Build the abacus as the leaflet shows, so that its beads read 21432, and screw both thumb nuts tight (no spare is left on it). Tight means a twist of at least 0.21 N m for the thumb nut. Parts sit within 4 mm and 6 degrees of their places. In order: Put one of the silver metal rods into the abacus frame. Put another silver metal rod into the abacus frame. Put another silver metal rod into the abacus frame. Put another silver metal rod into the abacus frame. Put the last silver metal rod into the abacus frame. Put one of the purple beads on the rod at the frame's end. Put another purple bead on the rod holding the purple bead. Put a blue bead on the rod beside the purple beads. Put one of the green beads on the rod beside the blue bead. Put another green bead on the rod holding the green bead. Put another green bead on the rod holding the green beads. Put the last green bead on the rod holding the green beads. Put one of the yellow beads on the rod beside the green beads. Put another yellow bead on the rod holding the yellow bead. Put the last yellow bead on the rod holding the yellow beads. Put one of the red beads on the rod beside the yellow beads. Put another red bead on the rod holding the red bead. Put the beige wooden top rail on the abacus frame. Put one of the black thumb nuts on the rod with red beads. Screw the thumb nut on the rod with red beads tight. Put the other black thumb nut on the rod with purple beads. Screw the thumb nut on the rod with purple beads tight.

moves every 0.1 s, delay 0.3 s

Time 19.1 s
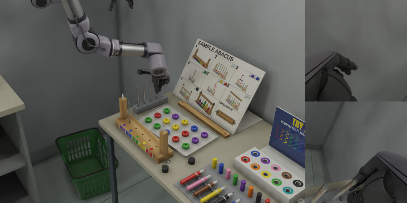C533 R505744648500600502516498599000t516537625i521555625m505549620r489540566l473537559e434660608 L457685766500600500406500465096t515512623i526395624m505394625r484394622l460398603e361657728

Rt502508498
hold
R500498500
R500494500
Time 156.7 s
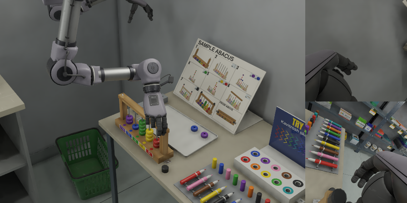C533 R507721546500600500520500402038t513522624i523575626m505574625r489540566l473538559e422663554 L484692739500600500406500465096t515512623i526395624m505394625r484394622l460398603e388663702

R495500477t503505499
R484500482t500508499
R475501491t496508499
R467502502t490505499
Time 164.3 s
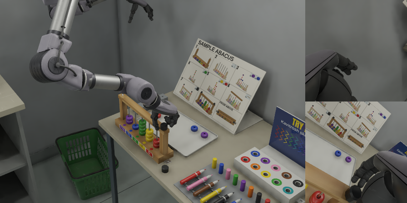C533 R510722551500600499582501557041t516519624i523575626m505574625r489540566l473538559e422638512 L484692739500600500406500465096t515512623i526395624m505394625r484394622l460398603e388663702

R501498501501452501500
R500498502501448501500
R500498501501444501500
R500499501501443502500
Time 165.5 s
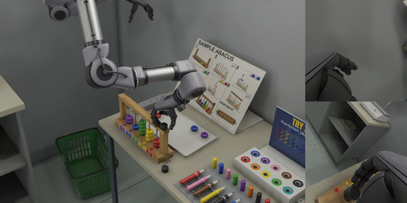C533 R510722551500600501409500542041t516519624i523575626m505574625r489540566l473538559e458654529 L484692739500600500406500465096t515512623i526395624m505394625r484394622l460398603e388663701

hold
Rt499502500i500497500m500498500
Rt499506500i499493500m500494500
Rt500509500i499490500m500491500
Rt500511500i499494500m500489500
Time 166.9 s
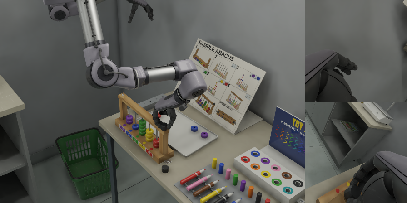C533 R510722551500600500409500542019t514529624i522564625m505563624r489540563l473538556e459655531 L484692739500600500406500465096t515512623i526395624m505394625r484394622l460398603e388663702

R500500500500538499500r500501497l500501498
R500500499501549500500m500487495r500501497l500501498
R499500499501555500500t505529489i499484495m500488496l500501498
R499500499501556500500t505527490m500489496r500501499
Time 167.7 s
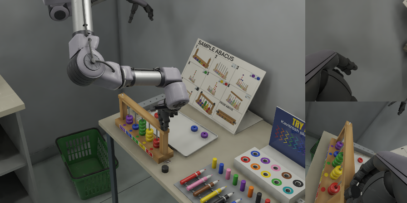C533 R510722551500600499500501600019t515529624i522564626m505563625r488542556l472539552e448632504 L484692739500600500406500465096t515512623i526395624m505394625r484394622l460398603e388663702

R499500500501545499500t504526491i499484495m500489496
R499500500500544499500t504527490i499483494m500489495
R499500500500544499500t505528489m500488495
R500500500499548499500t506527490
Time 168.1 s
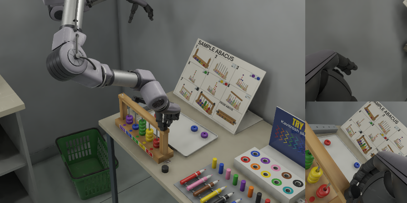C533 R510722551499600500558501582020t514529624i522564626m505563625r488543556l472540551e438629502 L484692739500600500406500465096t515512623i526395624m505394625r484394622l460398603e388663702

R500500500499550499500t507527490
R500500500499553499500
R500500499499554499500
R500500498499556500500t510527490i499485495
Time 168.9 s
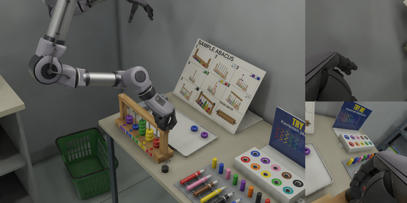C533 R510722551500600501590500456018t508530623i522563625m505563625r488543555l472540551e412652536 L484692739500600500406500465096t515512623i526395624m505394625r484394622l460398603e388663702

R500499502500501500500
Rt512521493m500497499
Rt511520493m500499500
R503499504501505500500t511519494
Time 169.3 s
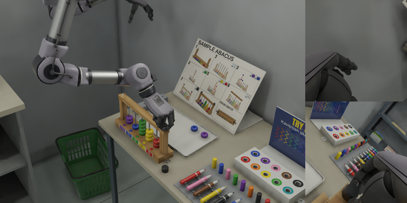C533 R509722550500600500580500440015t512531623i522565626m505557623r488543555l472540551e412656544 L484692739500600500406500465096t515512623i526395624m505394625r484394622l460398603e388663702

R504500504501525500500t511518494m500499500
R504499504501540499500t512518494
R504499505500530499500t512516495i499486496m500498499
R505499505500512499500t505515495i499488496
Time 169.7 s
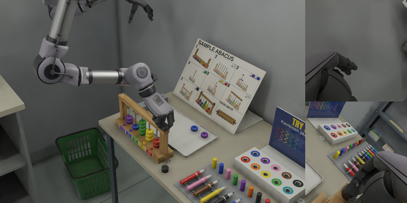C533 R509722550500600499576500435015t513531623i522565626m505558623r488543555l472540551e412657545 L484692739500600500406500465096t515512623i526395624m505394625r484394622l460398603e388663702

Rt505513496i499489497
hold
Rt506508498i499492498
Rt502502500i500497500
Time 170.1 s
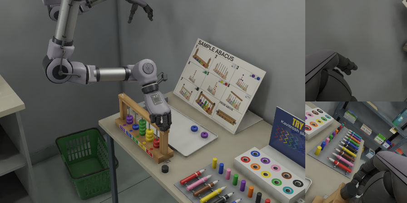C533 R509722550500600499549499413011t509534622i522565625m505556622r488543555l472540551e417662555 L484692739500600500406500465096t515512623i526395624m505394625r484394622l460398603e388663702

Rt501499500i500500499
Ri500500499m500501500
Rt502499500i500501500m500502500
R505499503t502499500m500502500
Rt502497500i500503500m500504500
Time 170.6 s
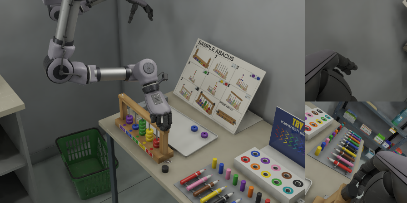C533 R509722550500600499549499413013t507533623i522566626m505556623r488543555l472540551e418662555 L484692739500600500406500465096t515512623i526395624m505394625r484394622l460398603e388663702

Rt504492500i501506499m500512501r500499503l500499503
Rt506486501i501510499m500519502r500499505l500499504
R504499501501499500500t505490502i501506500m500519502r500499505l500499504
R500500500i500501500m500508501r500499506l500499505
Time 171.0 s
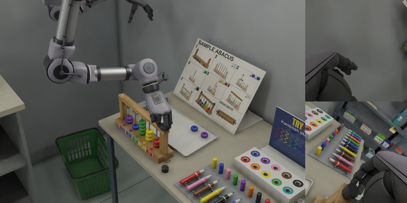C533 R509722550500600499549499413017t508531623i522568626m505558622r488543555l472540551e418662555 L484692739500600500406500465096t515512623i526395624m505394625r484394622l460398603e388663702

R500500500m500500501r500499505
Rm500496501r500499504l500499503
hold
R500497500m500499500
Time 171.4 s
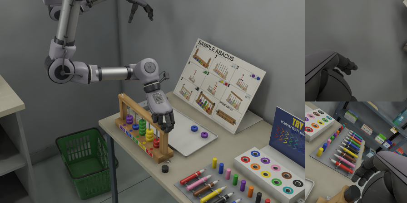C533 R510722551500600500549500413044t514519624i523576625m505578625r488541562l473538556e418662555 L484692739500600500406500465096t515512623i526395624m505394625r484394622l460398603e388663702

R500487500l500500501
R500478497500499500500
R501479488500494500500
R501487480500488500500
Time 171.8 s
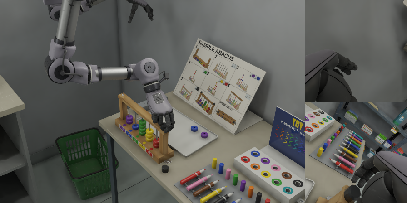C533 R510721551500600500549500413041t515519625i523575625m505575625r489540565l473538559e418662554 L484692739500600500406500465096t515512623i526395624m505394625r484394622l460398603e388663702

R501499476500484500500
R501509477500483500500
R502516478500483500500
R502519478500483500500
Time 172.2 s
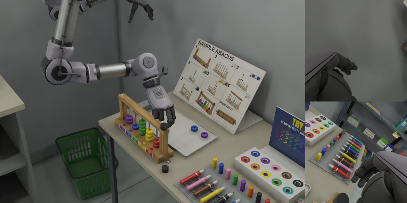C533 R510714547500600500556500417041t515518625i523575625m505575625r489540566l473538560e417659546 L484692739500600500406500465096t515512623i526395624m505394625r484394622l460398603e388663702

R501526480500483500500
R500533484500484500500
R500542492501487500500
R500549497500489499500
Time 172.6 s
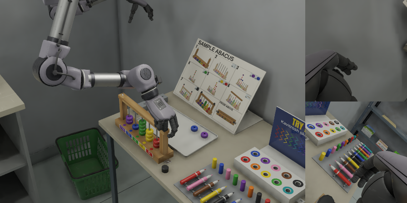C533 R511720537500600500575500434041t515518625i523575625m505575625r489540566l473538560e417650529 L484692739500600500406500465096t515512623i526395624m505394625r484394622l460398603e388663702

R500550501500491499500
R499548502500492500500
R500538501501493500500
R500526500500495500500
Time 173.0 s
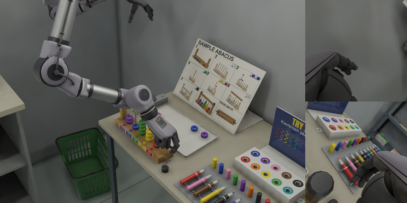C533 R511739533500600500588500452041t515518625i523575625m505575625r489540566l473538560e420653532 L484692739500600500406500465096t515512623i526395624m505394625r484394622l460398603e388663702

R500513500
hold
R500500500
hold
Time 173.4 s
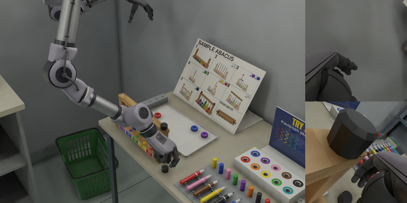C533 R511752533500600500591500459041t515518625i523575625m505575625r489540566l473538560e423657536 L484692739500600500406500465096t515512623i526395624m505394625r484394622l460398603e388663702

R500502500t500503500i500499500m500498500
R500510500t500506500i500496500m500495500
R500516500m500495500
R500514500t500505500i500496500m500495500
R500509500t500505500i500496500m500495500
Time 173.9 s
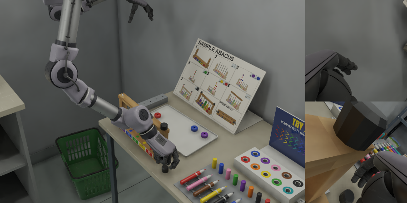C533 R511754533500600500591500460040t515519625i523574625m505574625r489540566l473538560e424657537 L484692739500600500406500465096t515512623i526395624m505394625r484394622l460398603e388663702

Rt500505500i500496500m500495500
R499501500t500505500i500496500m500495500
Rt500505500i500496500m500495500
Rt500500499i500496500m500500499
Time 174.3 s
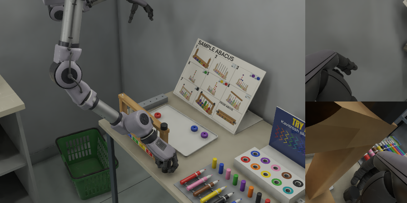C533 R511759533500600500591500460028t515526625i522569625m505568625r489540566l473538560e427659540 L484692739500600500406500465096t515512623i526395624m505394625r484394622l460398603e388663702

R500498500t501506498i500498499m500497498
R499488499t501513496i500496498m500494497r500500498l500500498
R496479496t502518495i500495498m500492497r500500497
R482480486t501513497i500495499m500494498l500500497
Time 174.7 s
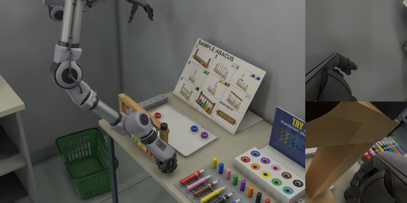C533 R511759533500600500591500460023t515528625i522566625m505565626r489540566l473538560e427659540 L484692739500600500406500465096t515512623i526395624m505394625r484394622l460398603e388663702

R469486477r500500497
R461491472t501513497i499494499m500492498r500500497l500500498
R465494474t501514496i499493498l500500498
R472496479m500492497r500501497l500500498
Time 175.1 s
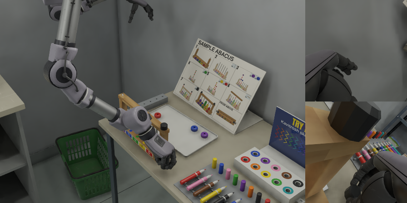C533 R509753531500600500591500460020t515530624i522566625m505565625r489540563l473538558e422655535 L484692739500600500406500465096t515512623i526395624m505394625r484394622l460398603e388663702

R478497484l500500498
R489499492r500501497l500501498
R497500498501500500500
hold
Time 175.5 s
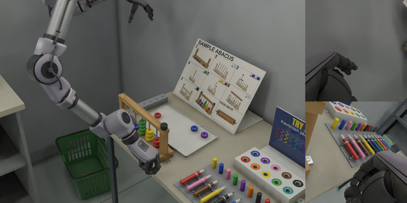C533 R494750520500600499591500460020t515530624i522566625m505564626r488541560l473538555e414646524 L484692739500600500406500465096t515512623i526395624m505394625r484394622l460398603e388663702

Rr500501499l500501498
B499501501
B495507505
B488517514
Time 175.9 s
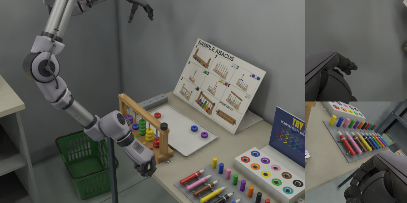C533 R491750518500600500591500460020t515530624i522566625m505564625r488542557l473539553e413643522 L484692739500600500406500465096t515512623i526395624m505394625r484394622l460398603e388663702

B480528523
B472537532
B466545538
B462549541
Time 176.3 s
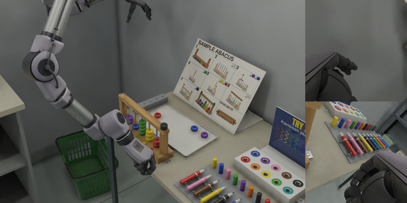C533 R490749521500600500592500461020t515530624i522566625m505564625r488543556l472539551e411643524 L479692742500600500407500463096t515512623i526395624m505394625r484394622l460398603e384663703

B461551543
B462549542
B466545538
B471538532
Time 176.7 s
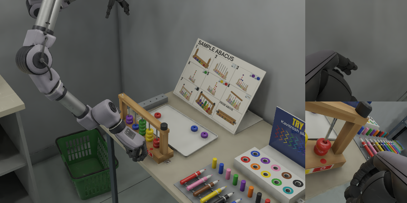C533 R481750541500600500596501471020t515530624i522566625m505564625r488543556l472539551e403644536 L447692760500600500411500454096t515512623i526395624m505394625r484394622l460398603e357663711

B477530526
B486519517
B494509508
hold
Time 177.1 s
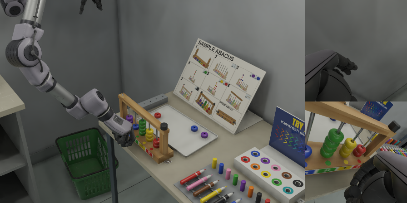C533 R467750563499600500598501483020t515530624i522566625m505564625r488543556l472539551e390644549 L407692776500600500418500443096t515512623i526395624m505394625r484394622l460398603e322663717

hold
hold
hold
hold
